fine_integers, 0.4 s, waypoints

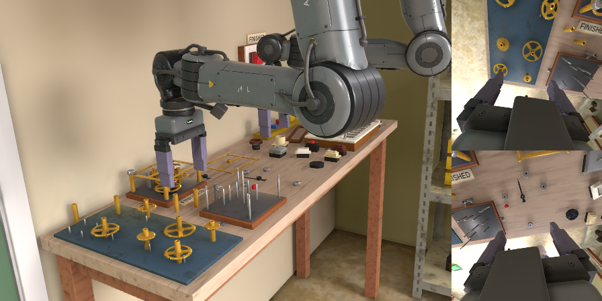R 304 -190 149, 0 0 -100, 0 -100 0, 94. L 309 185 147, 0 0 -100, 0 -100 0, 94. Base. Camera -260 836 455, 55 -78 -30, -82 -56 -6
30379,-18993,14929,-31414,-9,18,9400,30948,18507,14694,-31390,-62,-16,9400,0,0,0

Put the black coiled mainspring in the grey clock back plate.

28600,-25559,12177,-31418,-3,7,6100,34010,17544,9008,-31423,-62,-3,4134,-2,-1,-1
